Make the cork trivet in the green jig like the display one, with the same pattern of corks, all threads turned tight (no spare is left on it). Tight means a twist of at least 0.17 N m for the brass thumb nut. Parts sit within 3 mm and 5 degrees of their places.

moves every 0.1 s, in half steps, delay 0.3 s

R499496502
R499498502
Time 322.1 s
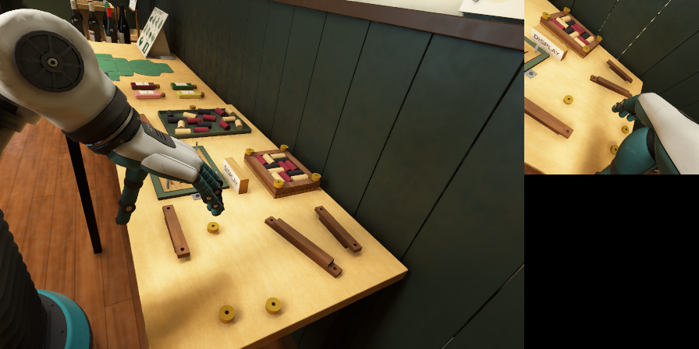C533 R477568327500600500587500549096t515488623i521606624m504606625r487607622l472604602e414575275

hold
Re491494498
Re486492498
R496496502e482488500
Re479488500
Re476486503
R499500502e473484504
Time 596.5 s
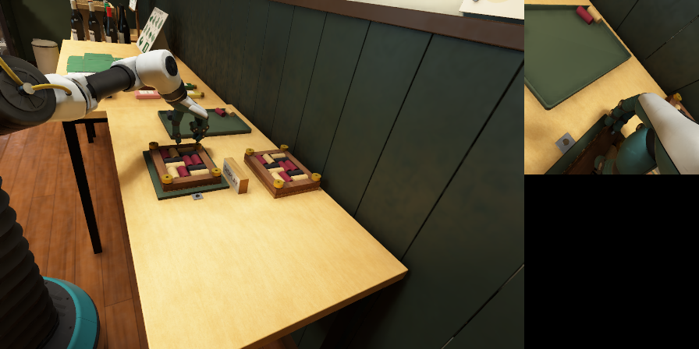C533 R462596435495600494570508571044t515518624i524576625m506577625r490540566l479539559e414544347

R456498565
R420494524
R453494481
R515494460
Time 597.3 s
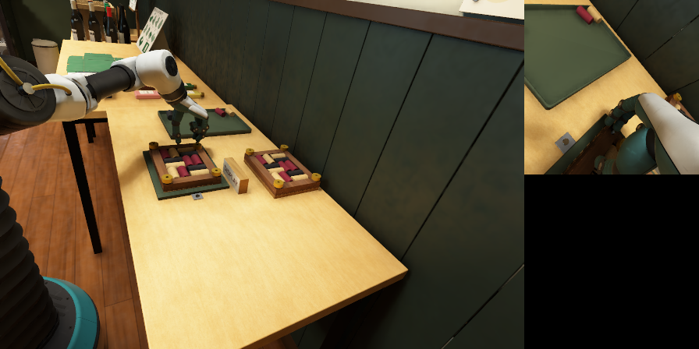C533 R462595435495600494570508571044t515518624i524576625m506577625r490540566l479539559e414544347

R498500558
R482498537
R483498511
R492496501
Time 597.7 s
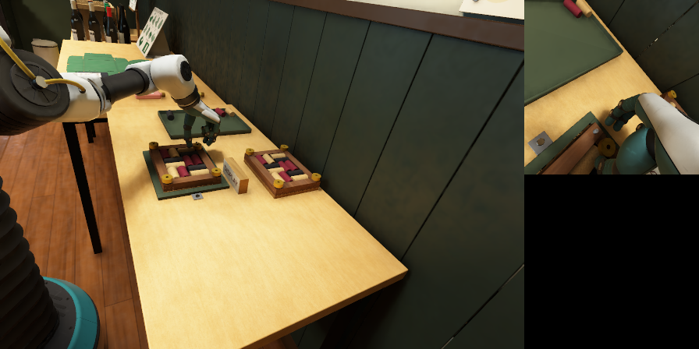C533 R469596435494600494570508571044t515518624i524576625m506577625r490540566l479539559e420542346

hold
hold
hold
hold
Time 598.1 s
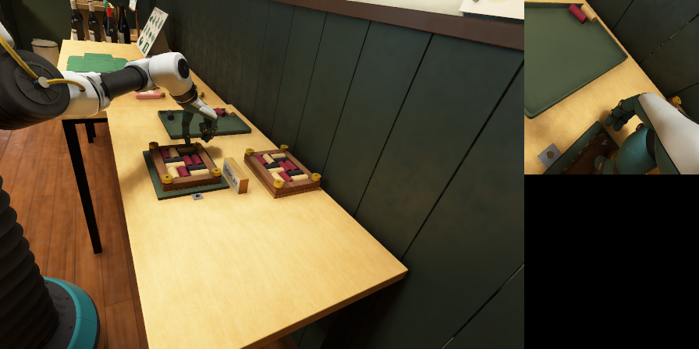C533 R466596438494600494570508571044t515518624i524576625m506577625r490540566l479539559e417543351

hold
R496496502
hold
hold
R499498502
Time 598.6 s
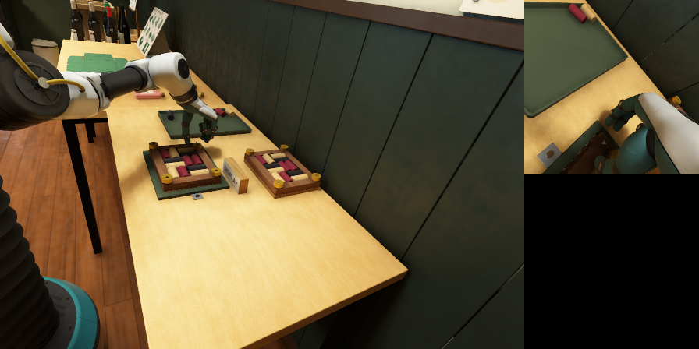C533 R466596438495600494570508571044t515518624i524576625m506577625r490540566l479539559e417543351

hold
hold
R498482499
R500470497
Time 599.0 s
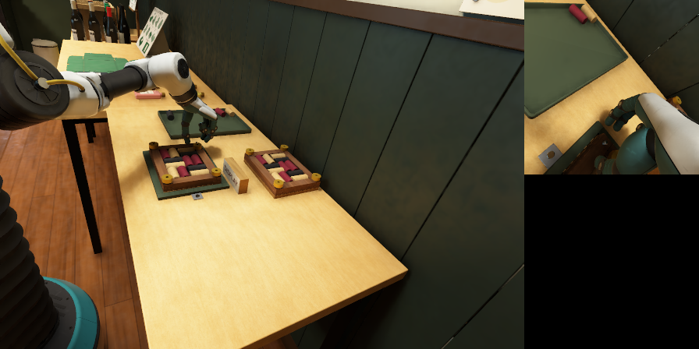C533 R466596439494600494570508571044t515518624i524576625m506577625r490540566l479539559e417543351

R504460485503506497500
R509464474505512494500
R511474468508516491500
R510490469508516491500
